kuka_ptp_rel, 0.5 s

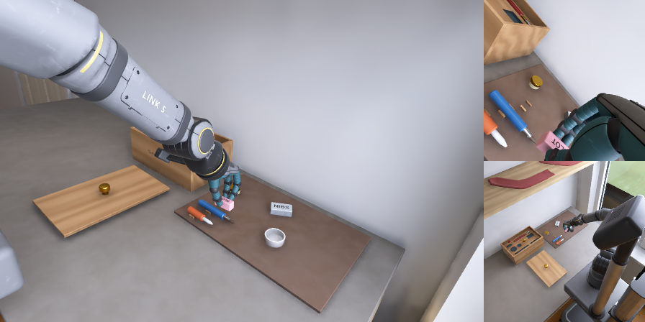R joints 70 48 50 108 -57 8 9, 522 -163 106, 7 1 -100, 99 8 7, 12, tips 12 26 105, 18 49 106, 4 51 105. Torso joints 574. Base. Camera 126 -512 472, 70 55 -46, 65 -76 9

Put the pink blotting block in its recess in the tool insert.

PTP_REL {A1 -33.84, A2 -11.68, A3 -22.73, A4 -1.17, A5 5.87, A6 -7.68, A7 18.72}
GRIP(0.0)
